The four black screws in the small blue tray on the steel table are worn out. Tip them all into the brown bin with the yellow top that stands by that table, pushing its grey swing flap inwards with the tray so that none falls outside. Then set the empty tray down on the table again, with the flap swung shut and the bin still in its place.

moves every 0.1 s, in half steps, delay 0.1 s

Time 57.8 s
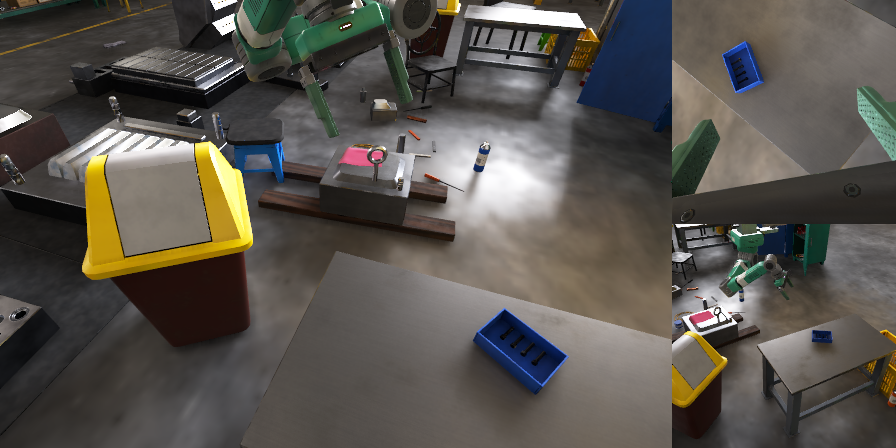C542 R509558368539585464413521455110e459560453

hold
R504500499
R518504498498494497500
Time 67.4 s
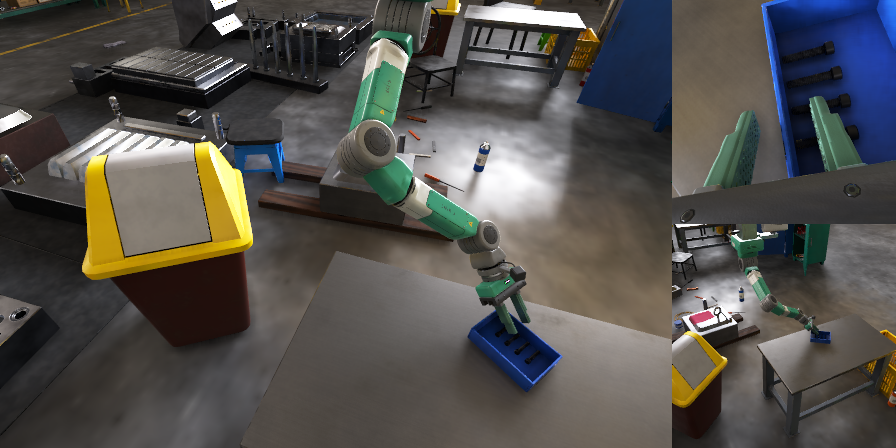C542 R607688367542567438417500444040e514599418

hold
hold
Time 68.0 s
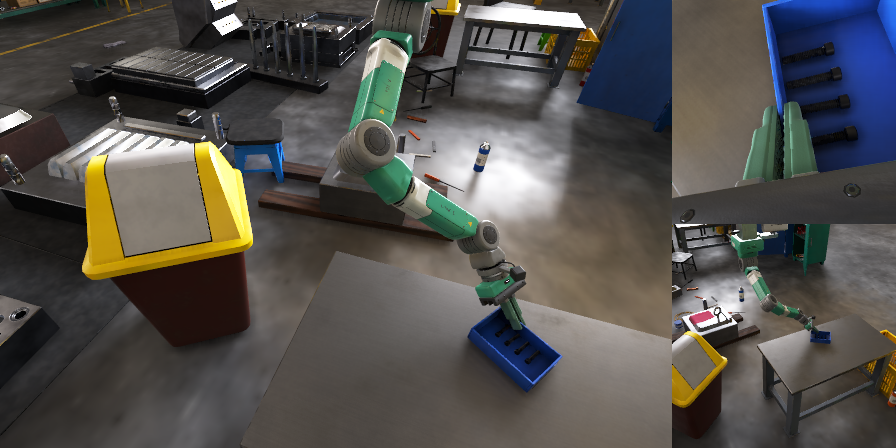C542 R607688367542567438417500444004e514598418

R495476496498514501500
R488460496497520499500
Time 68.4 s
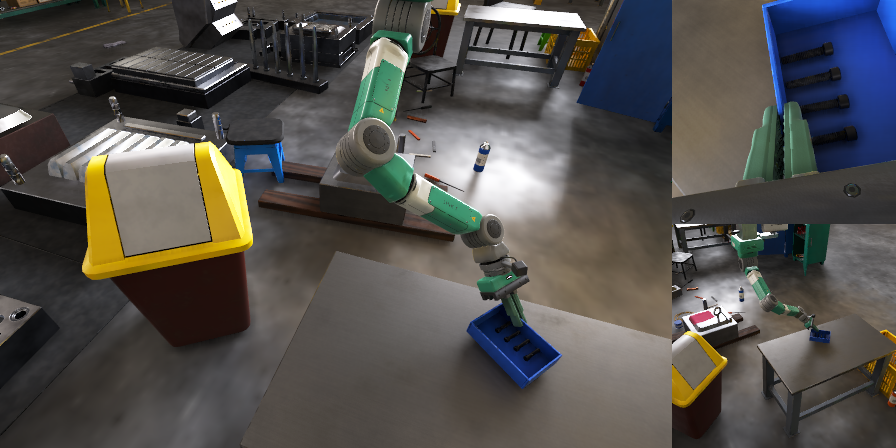C542 R606683366536566435413500452004e513597417

R460440493500534500500
R453444490498534501500
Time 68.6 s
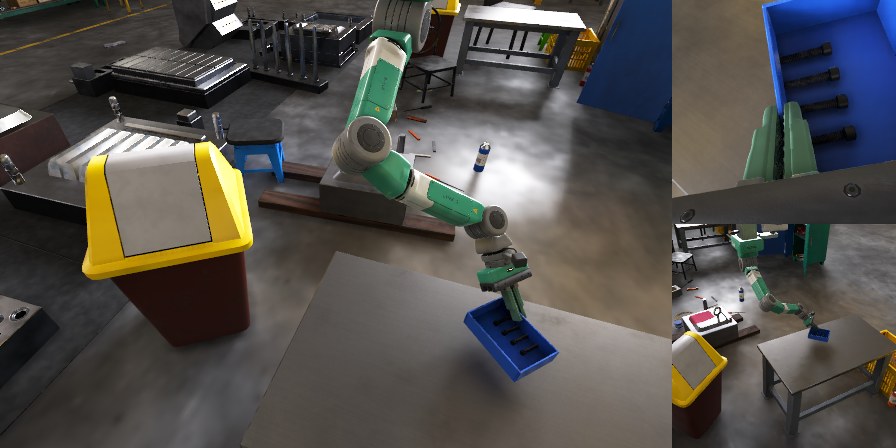C542 R603677366529566431408500461004e510597418

R456454491498528501500
R465466494498520501500
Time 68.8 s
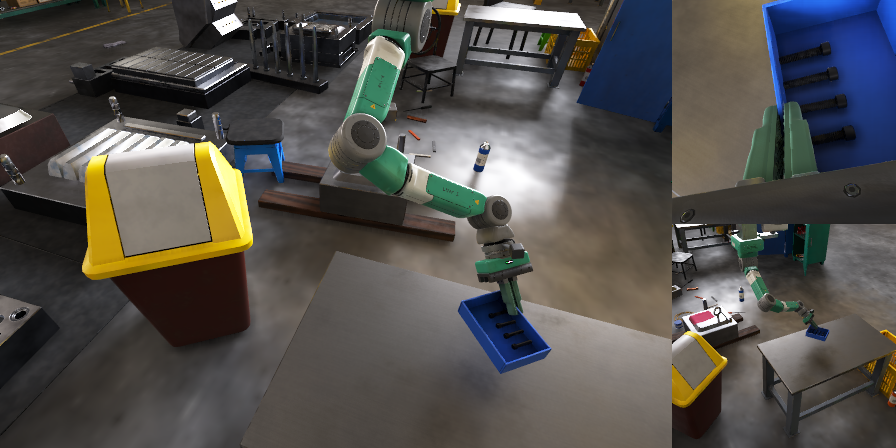C542 R598671365520566428404500473004e508596418

R478480496498514501500
hold
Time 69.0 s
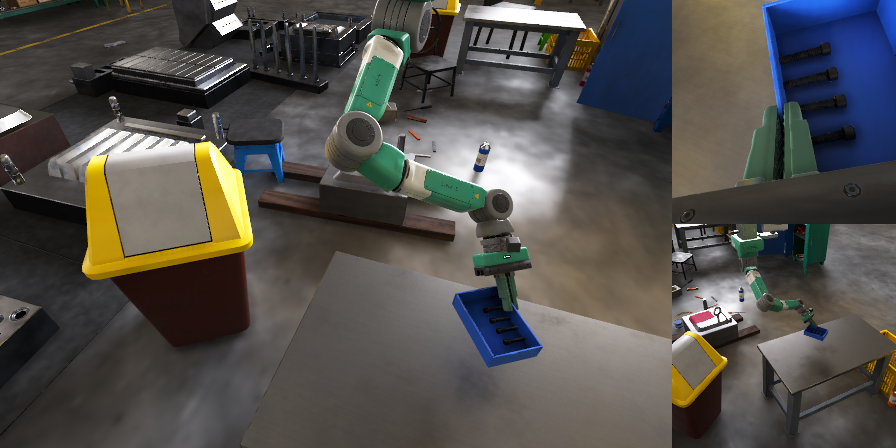C542 R594667365515566426402500481004e506595419

R499498498
hold
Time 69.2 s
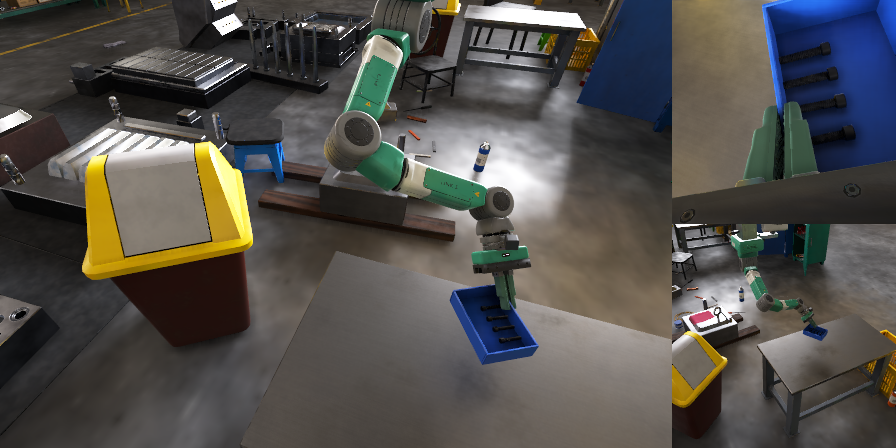C542 R593666365512566426401500483004e506595419

hold
R492496498500502500500
R479494497500508500500
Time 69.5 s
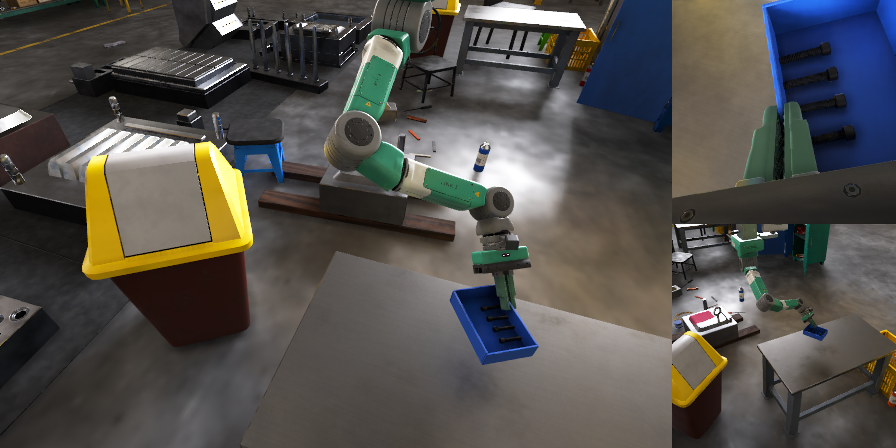C542 R593667365512566426401500483004e506595419

R458488492500514500500
R440484489500520500500
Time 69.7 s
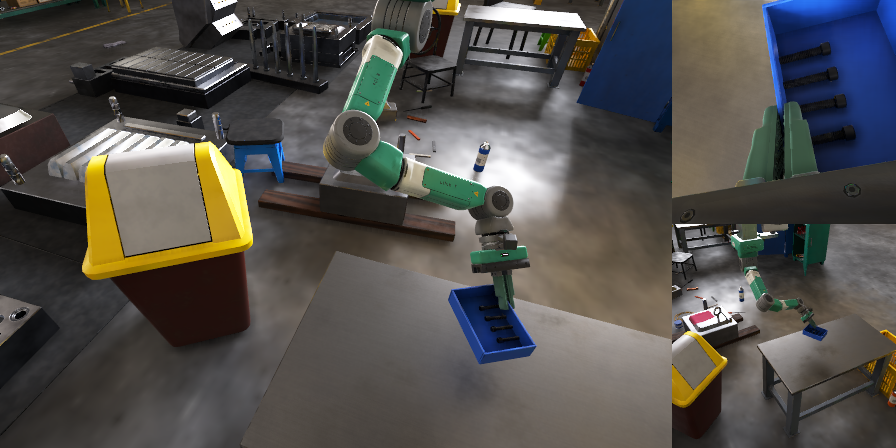C542 R591666364511566426401500486004e505594419

R418482485500528500500
R401482481498536501500
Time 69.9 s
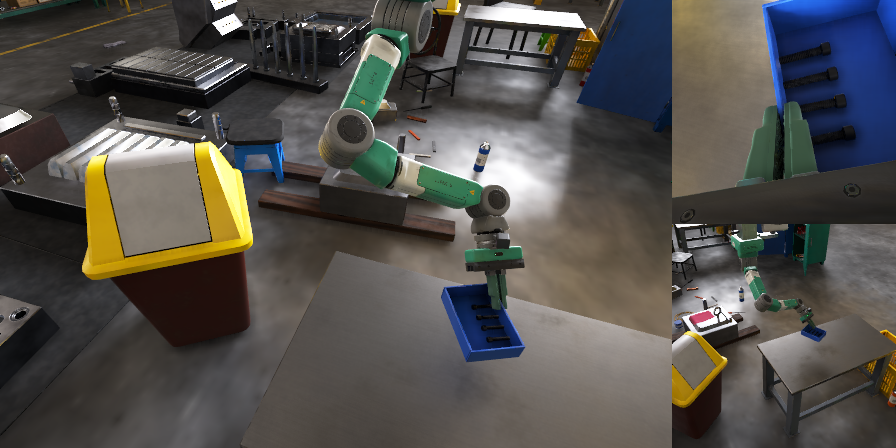C542 R585664363506566425400500493004e502594420

R391484481498538501500
R388486483499540503500
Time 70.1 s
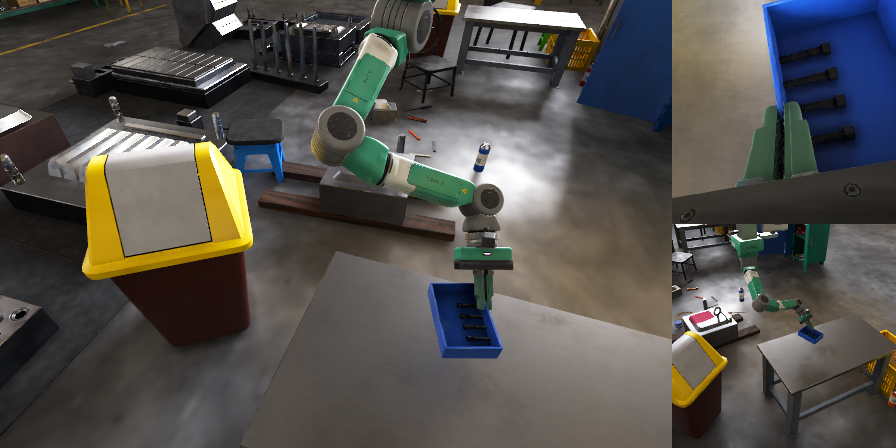C542 R575663362496566425400500505004e498593422

R384490484501540502500e458504530
R385492485500540500500
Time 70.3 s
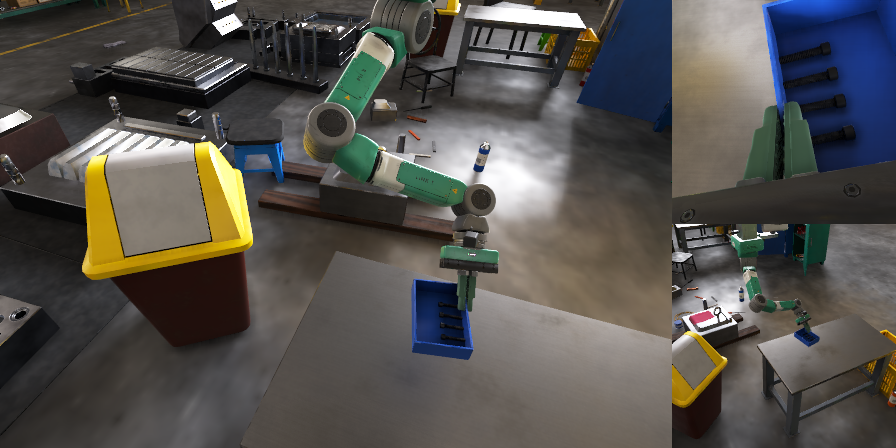C542 R563661360485566427402500520004e493593425

R382494489498540501500
R379496491498540501500
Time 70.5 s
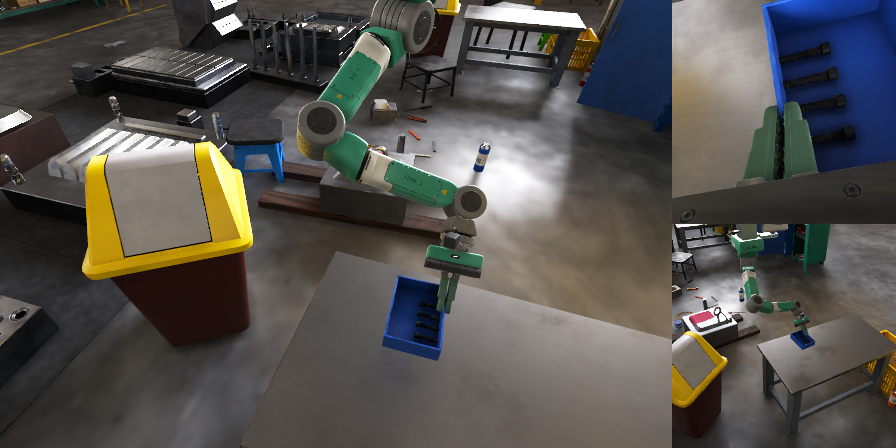C542 R551660359475567430406500533004e488594429

R380498493498538501500
R379498494499538503500
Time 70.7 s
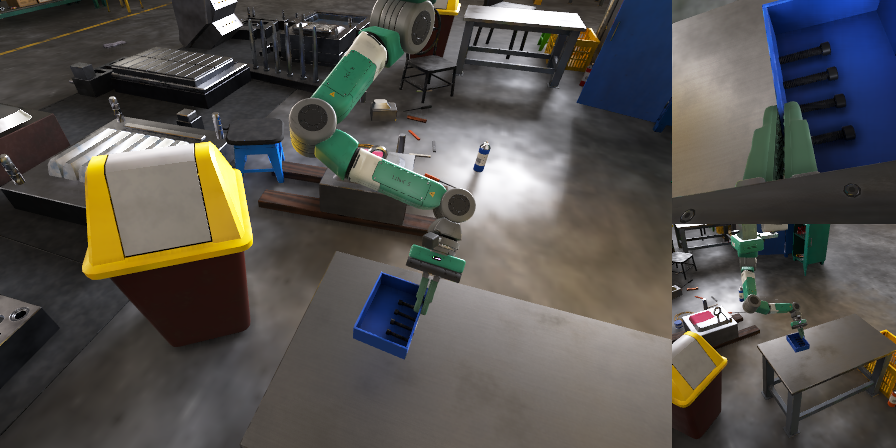C542 R538660358465566434412501547004e484593432

R379498499499540503500
R380500500500540500500
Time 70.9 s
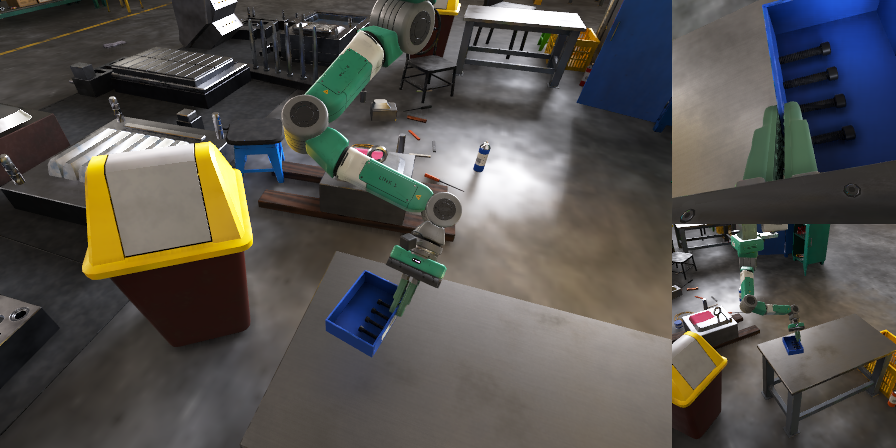C542 R525660357456566439419500559004e481593435

R381500505500538500500
R380500507501536502500
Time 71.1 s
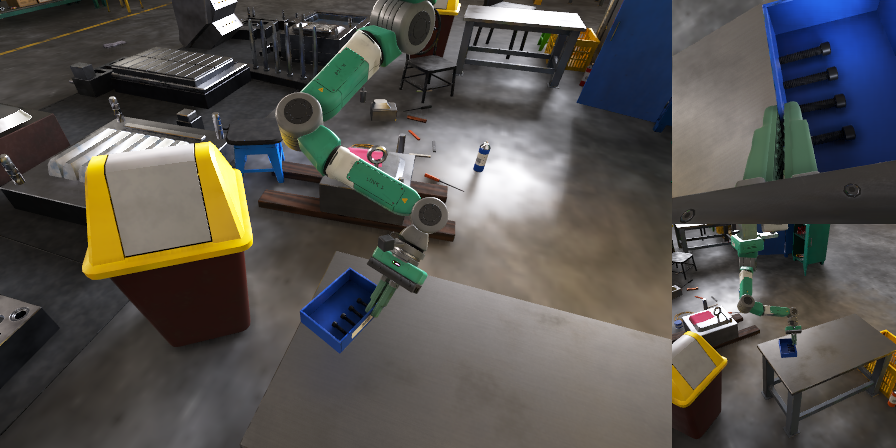C542 R513660357448566446428501570004e478593438

R382498511499536503500
R383498512499538503500
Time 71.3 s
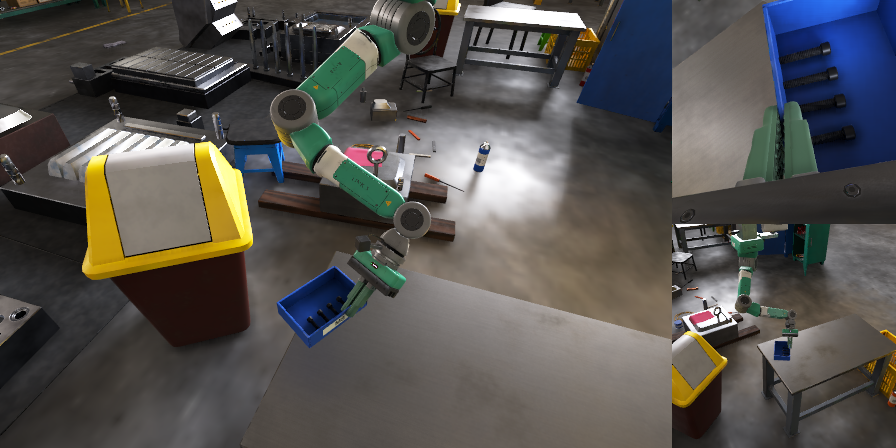C542 R500660358441567454438500579004e475593442

R384496517500538500500
R385496521500536500500
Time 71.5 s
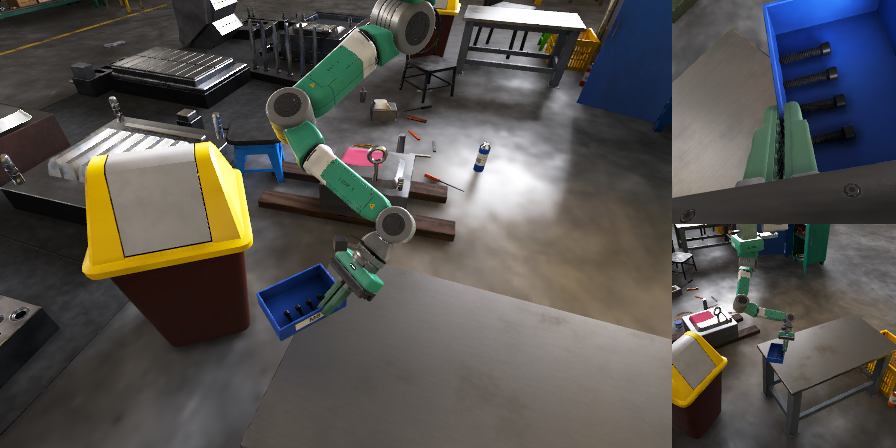C542 R488660360435566462450500586004e473593444

R385494526501536502500
R386494530501536502500
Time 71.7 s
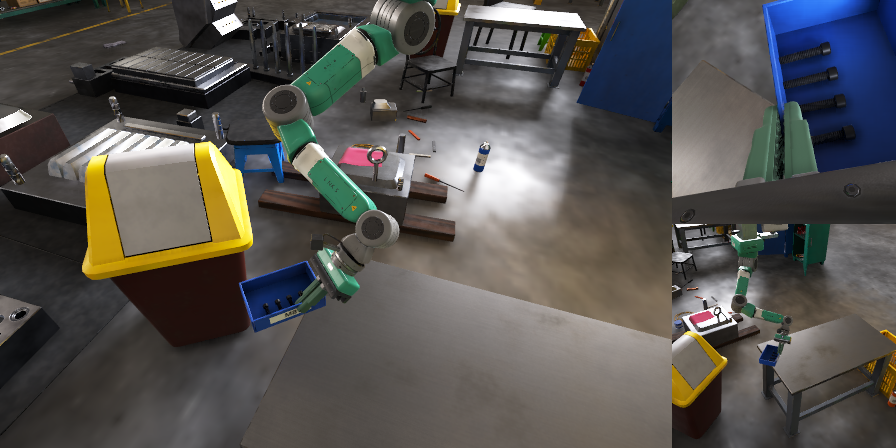C542 R475660362431567471462501592004e471593447

R388492531501536502500
R389490535499536503500
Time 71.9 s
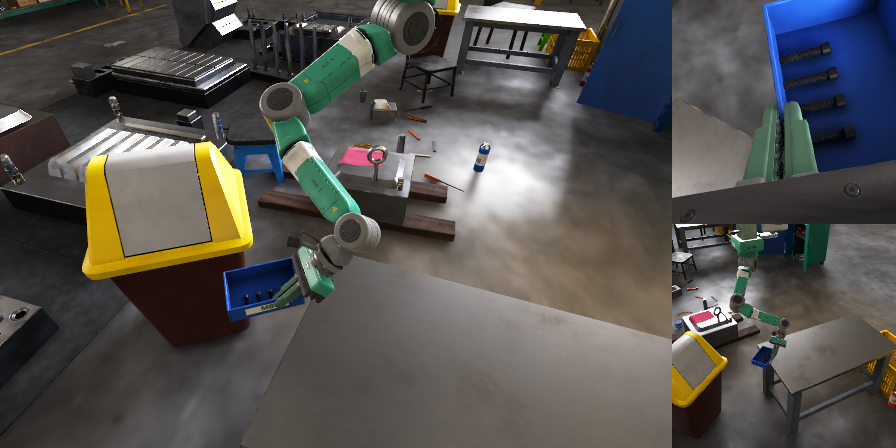C542 R463660365428567481474500597004e469592450

R392488540498536501500
R394486544500534500500
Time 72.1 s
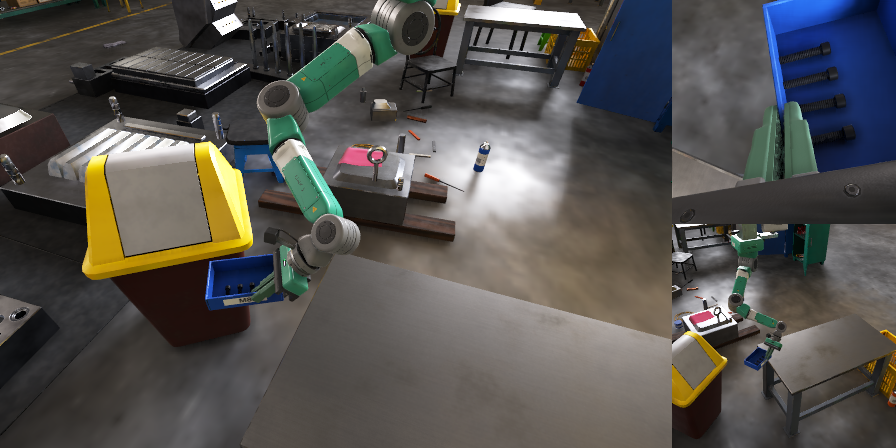C542 R451659369426566491488500599004e467592452

R395486548501534502500
R396484550501534502500
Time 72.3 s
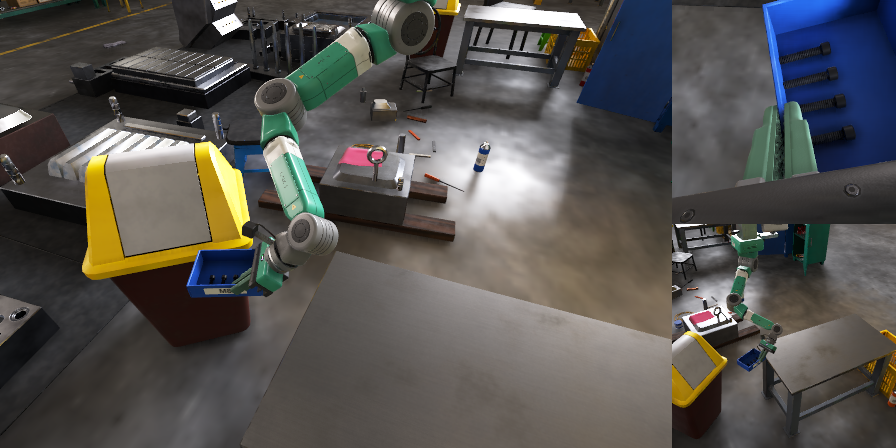C542 R440658374426567500500501600004e466591454

R401482554501534502500
R402480558500534500500
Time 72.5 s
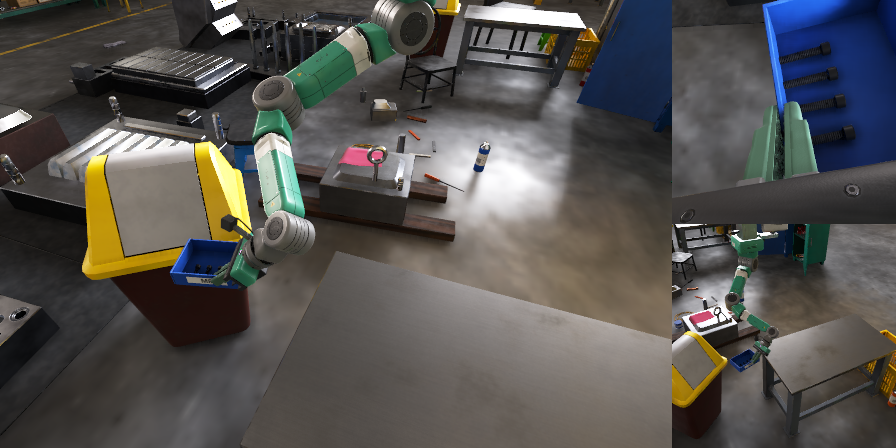C542 R429656379426566509513500599004e465591455

R406478560500532500500
R408478561501532502500
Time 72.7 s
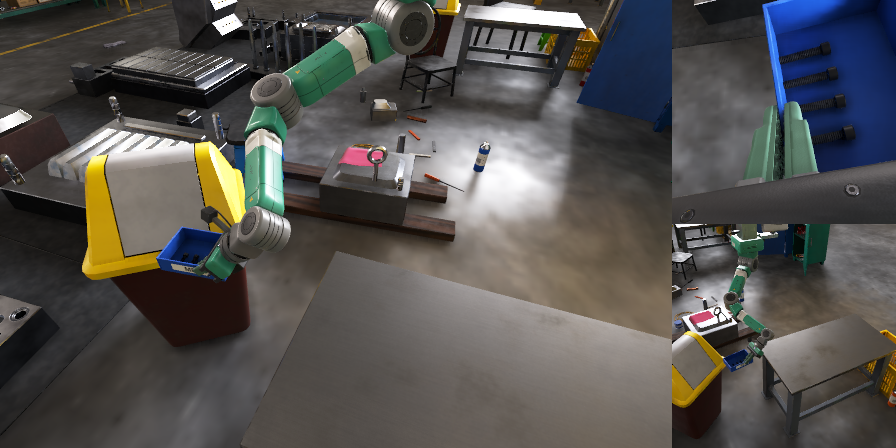C542 R419654385428567519526500597004e464589457

R409476565501532502500e489480502
R412476566501530502500e489476502
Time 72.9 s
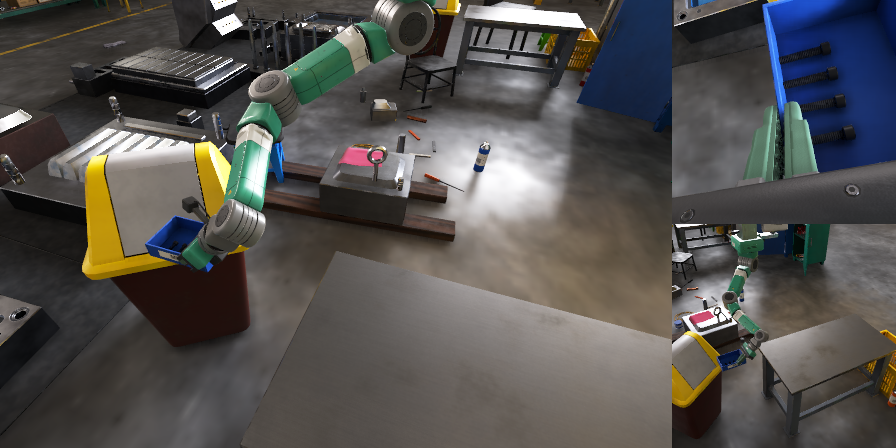C542 R409652392431567527537500593004e463588458

R421474562500526500500
R436478552500522500500
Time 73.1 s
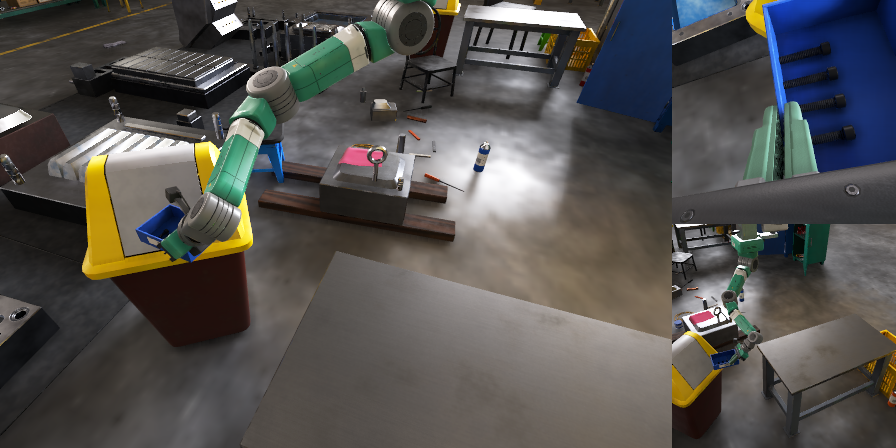C542 R399650399434566535547501588004e461586458

R457484536501516502500
R474492522501510502500
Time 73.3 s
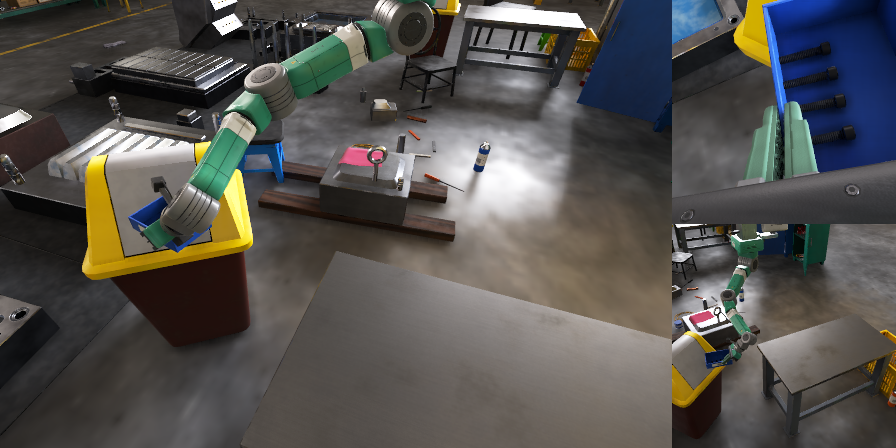C542 R392647405437567540554501584004e461584458

R489496509
hold
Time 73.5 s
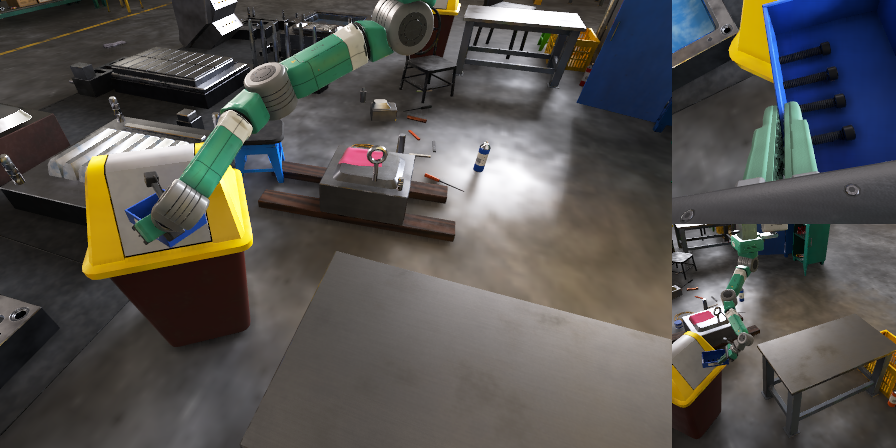C542 R389646408439567543558501582004e461584458

R500498500
hold
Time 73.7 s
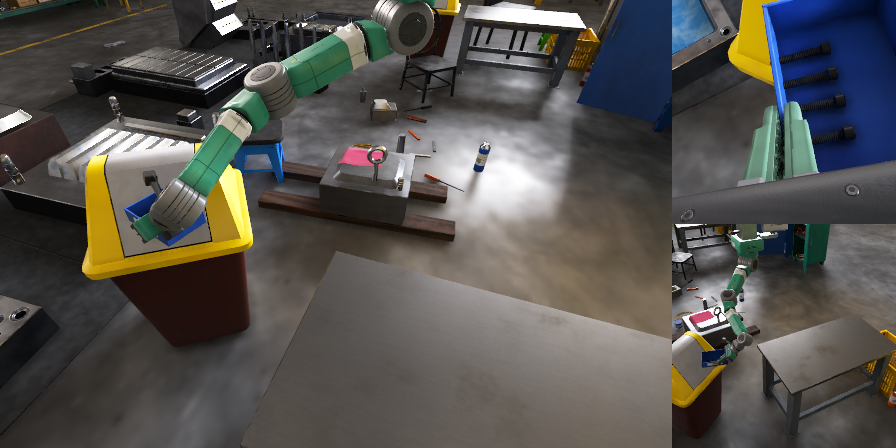C542 R389646408439566543558501581004e461584458

R498500501502502499500
R493506507497506499500
R487512516493514500500
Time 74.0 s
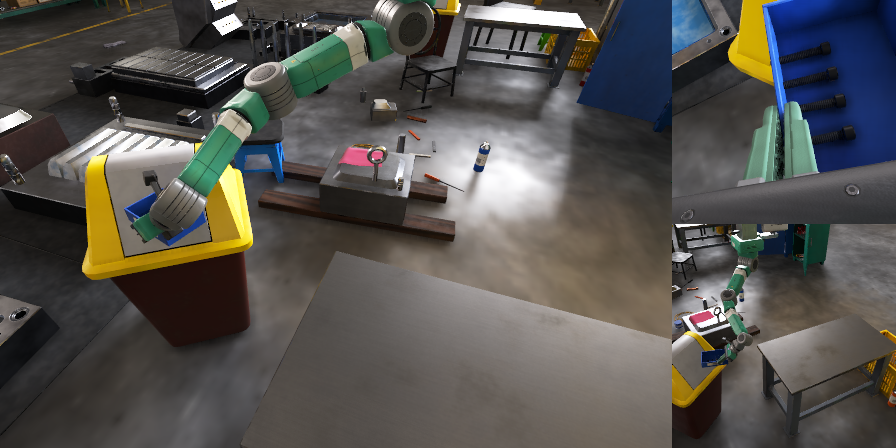C542 R389646408439567543559500581004e461584458

R478518532487522502500
R473524539481526501500
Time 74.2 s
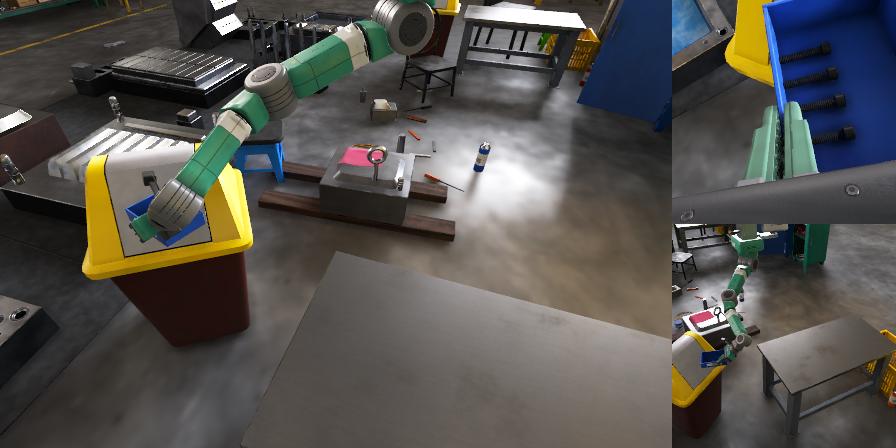C542 R387648410441568544562503578004e461584457

R473528542478528500500
R475528543477530501500
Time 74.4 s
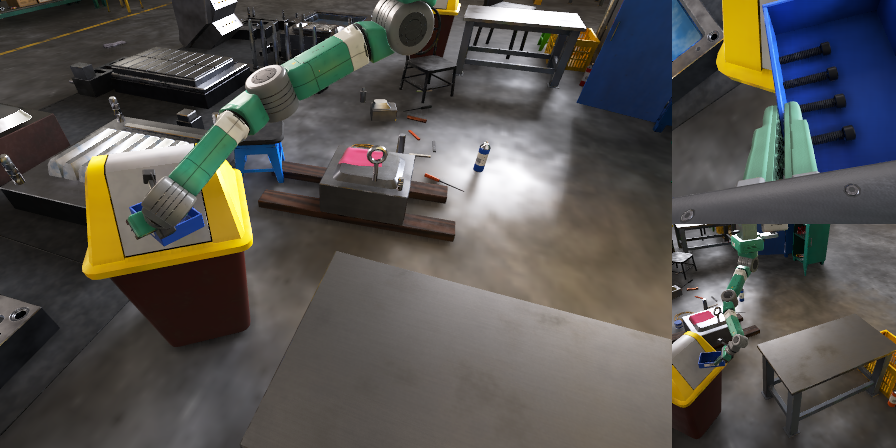C542 R385650414446571545569508572004e461585458

R477526542477530501500
R478520543477530501500
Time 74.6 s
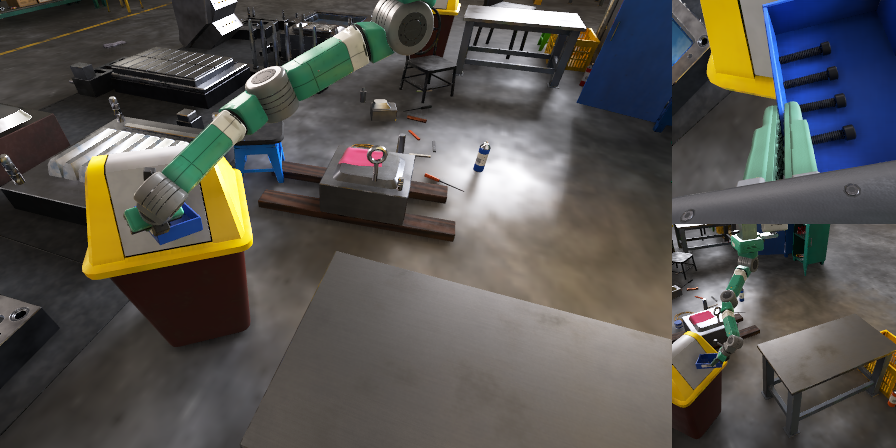C542 R382653418450575544577514562004e461586459

R477516542477530505500
R479512538478530507500
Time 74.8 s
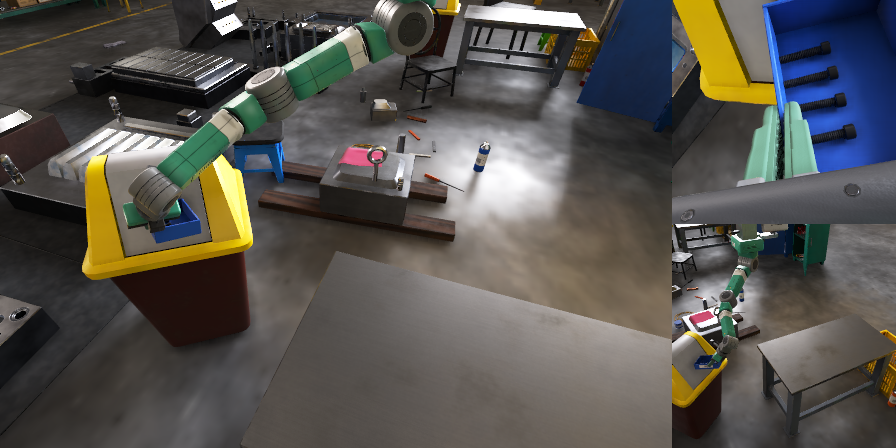C542 R380656423455578543583520552004e461587461

R481510537481532508500
R481506532482532509500
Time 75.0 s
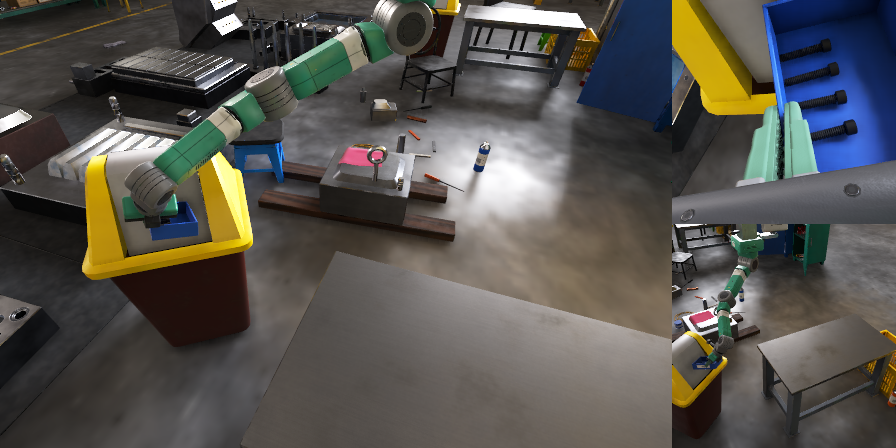C542 R377658427457581541588526540004e460588464

R481502529484532513500
R483498528487532516500
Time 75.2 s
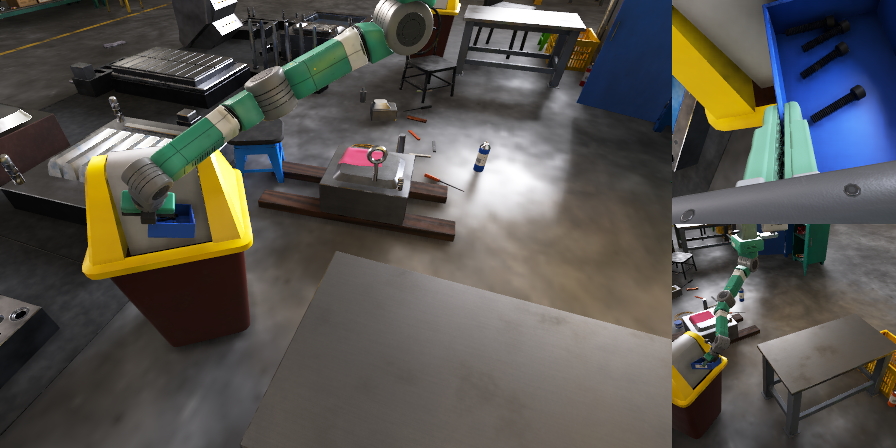C542 R375658431460582540591531527004e460588465

R483496525488532518500
R483494521489530519500
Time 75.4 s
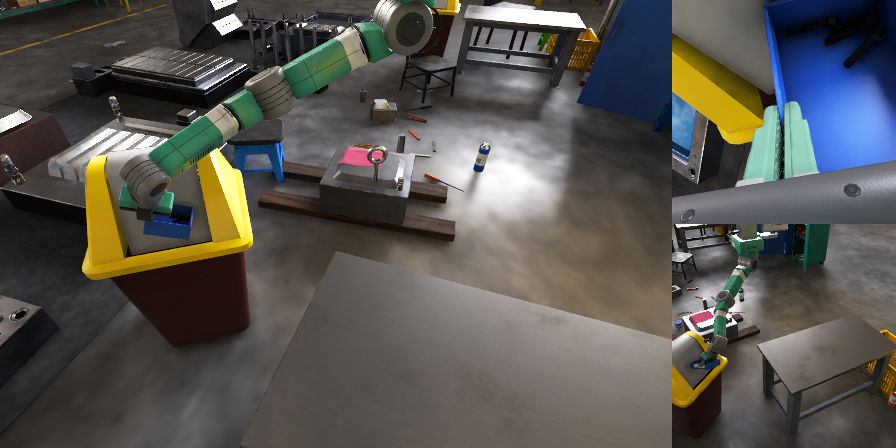C542 R374659434460582540592538514004e459588466

R484492520490530521500
R486492519491530523500
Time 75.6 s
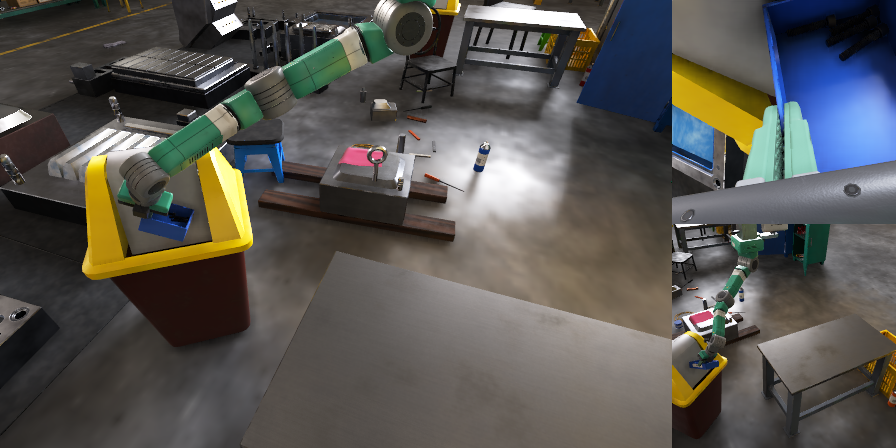C542 R372658436459581541590544502004e459588467

R488492518494530523500
R488490515495528525500
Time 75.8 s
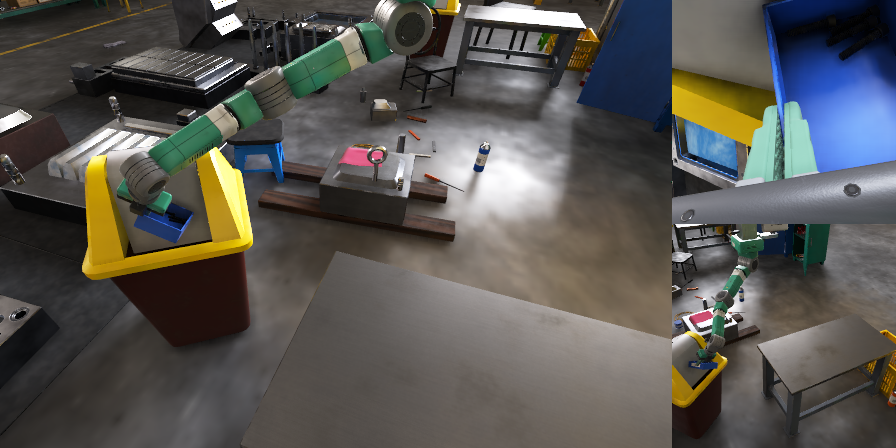C542 R370657438457579543585552491004e459589467

R491488511493528526500
R492490513494526528500
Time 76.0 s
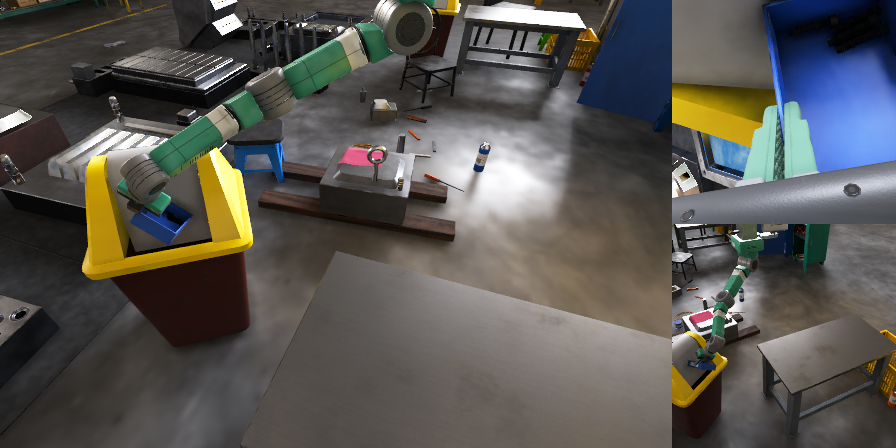C542 R369656440454576546578559481004e459589467

R493492512495524529500e501502502
R497492509495524529500
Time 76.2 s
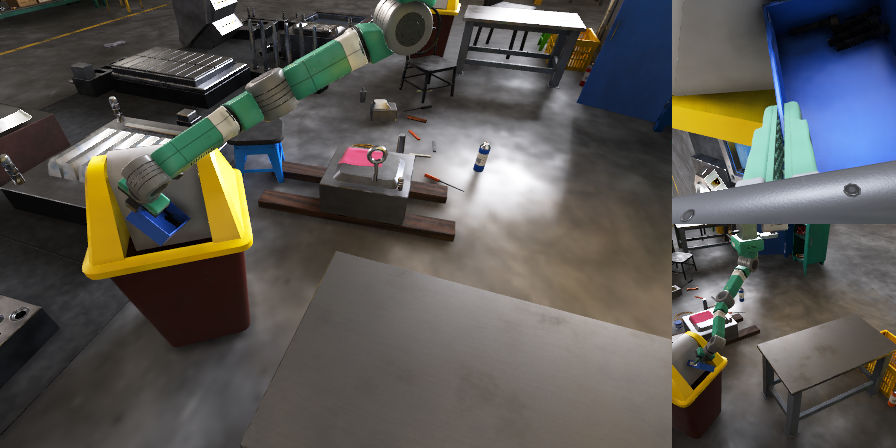C542 R368655441451572549570566472004e460590467

R498490508495524529500
R500492507495522532500
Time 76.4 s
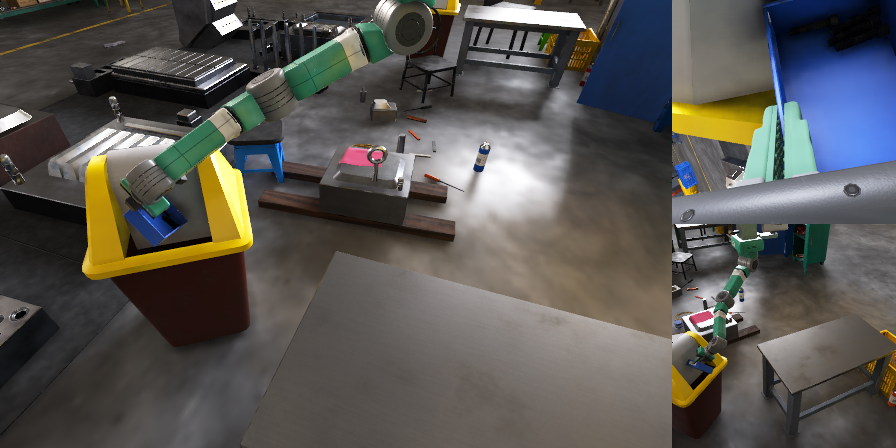C542 R367655442448568552559573465004e460590467

R502494506496520534500
R504494507496518534500
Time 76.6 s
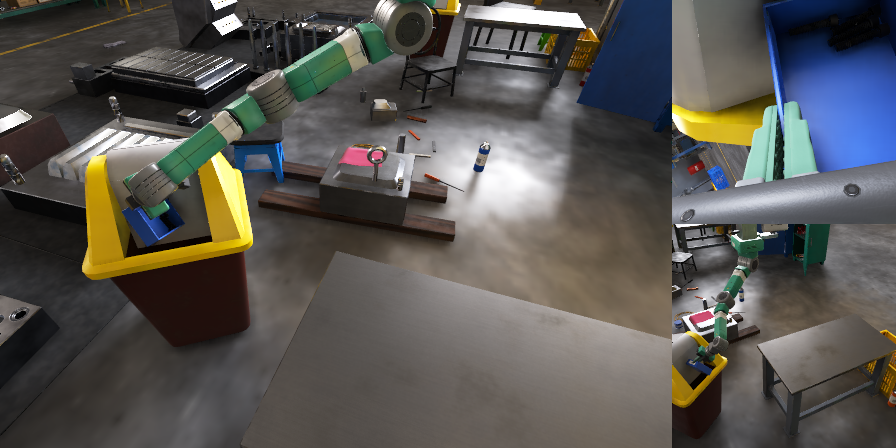C542 R367654443445563555547578459004e460591467

R506494506496516534500
R508496504497516535500
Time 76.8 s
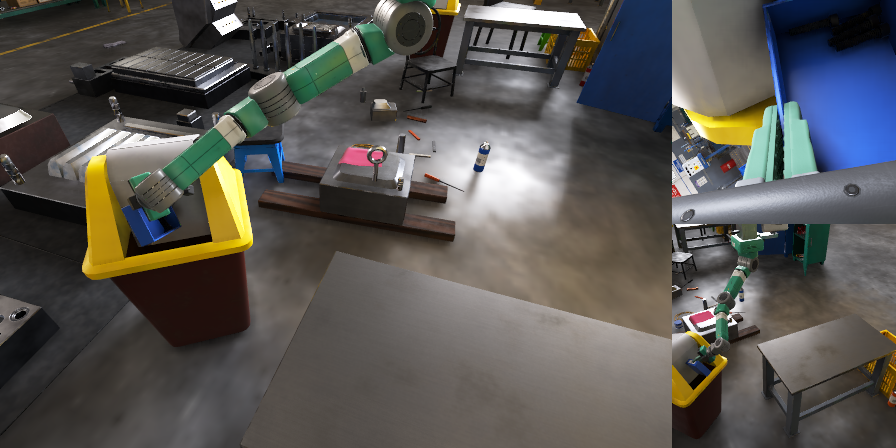C542 R368653443441556558534582455004e461593467

R511498505497514535500
R513500501497514535500
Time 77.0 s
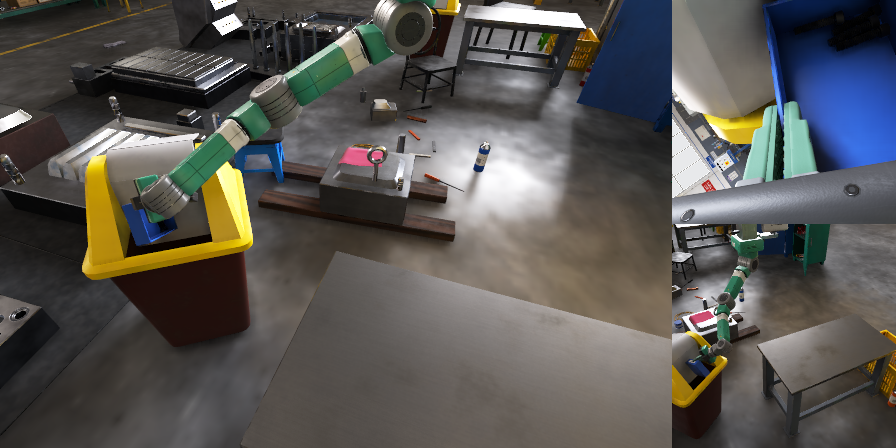C542 R369653444438549561520585452004e462594467

R517502503495512537500
R519500504495510537500
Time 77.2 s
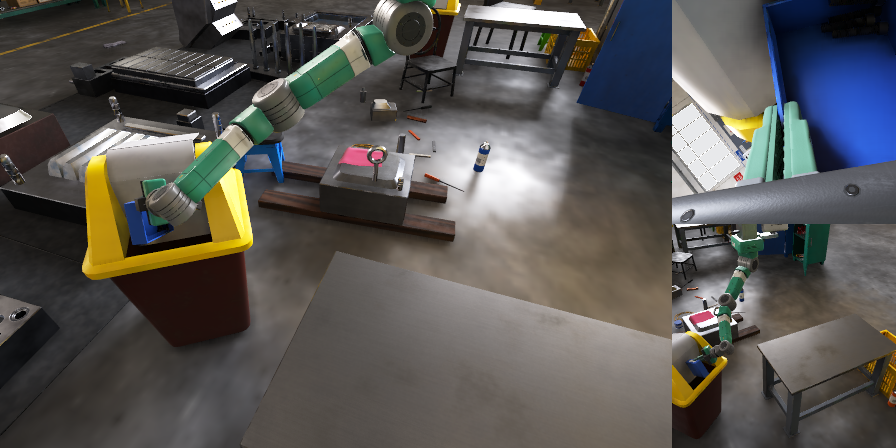C542 R370653444435542563506586450004e463596466

R522502504495510537500
R522504504495508537500
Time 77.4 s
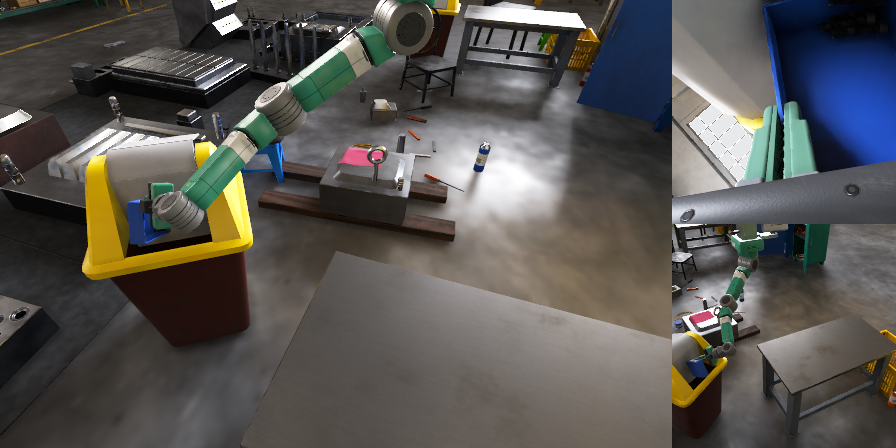C542 R372653444432534565493585448004e465599466

R526504502494506538500
R528504503492506539500
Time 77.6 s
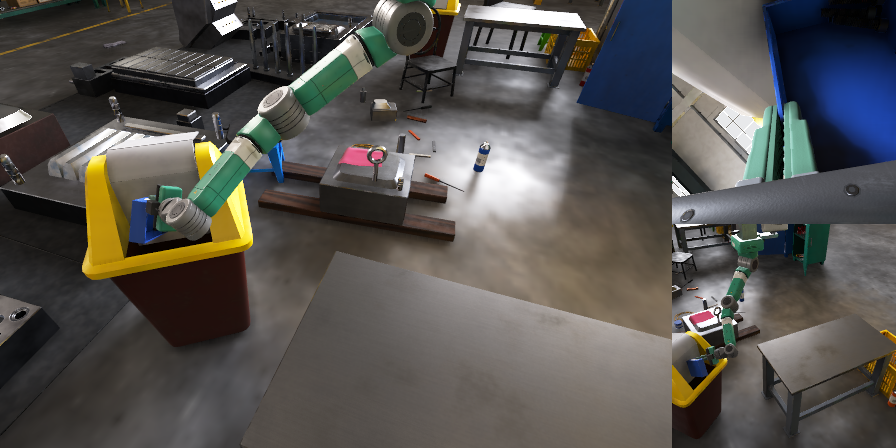C542 R374653445430525567480582447004e466601465

R529504505492506539500
R531504503494504538500
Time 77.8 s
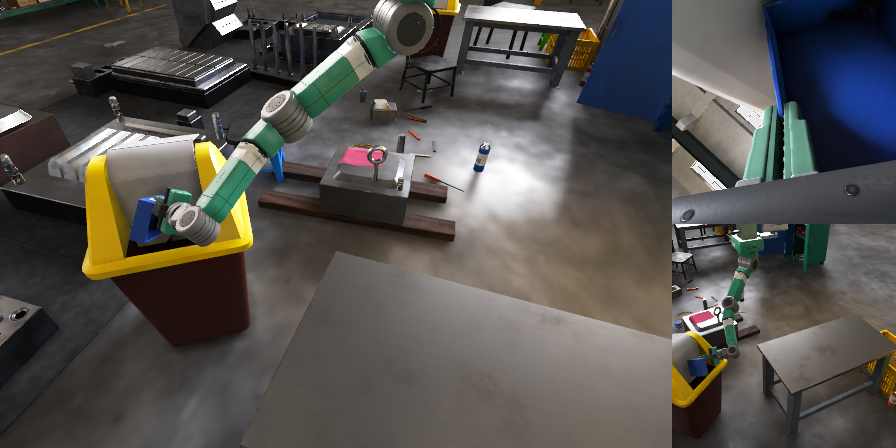C542 R377654445428517568467577445004e468604465

R530502506491502537500
R529502507490502535500e512514497
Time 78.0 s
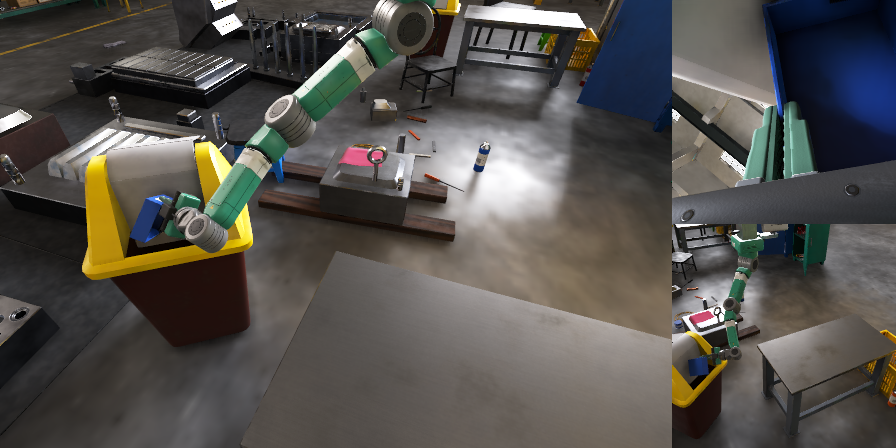C542 R381654445428509568456570444004e470606464

R523500506491502530500
R518498502493502522500
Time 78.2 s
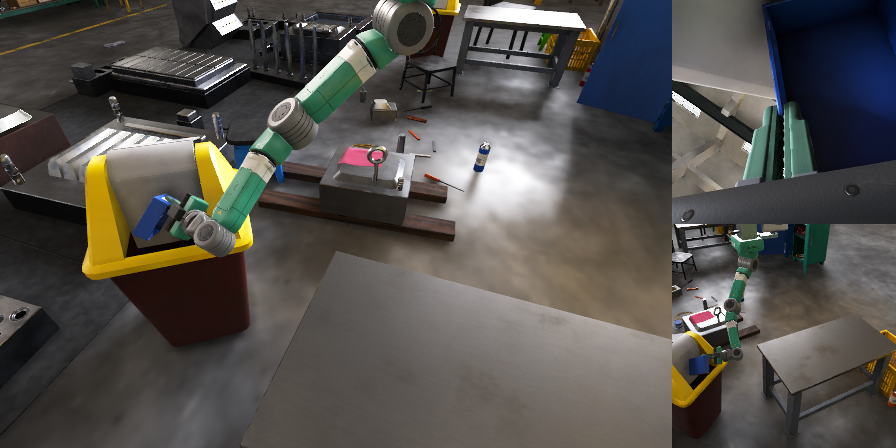C542 R384655446427502568447562442004e471608464

R510498501495500511500
hold
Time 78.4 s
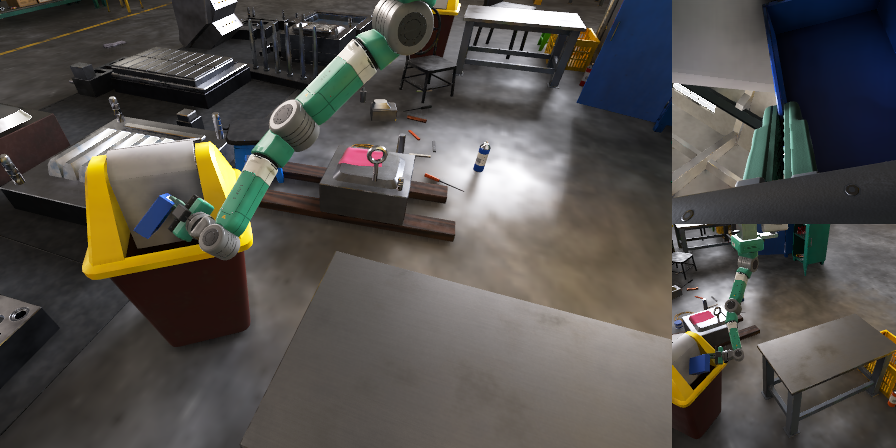C542 R386654446427498569442555440004e472609464

hold
R498500501501502502500
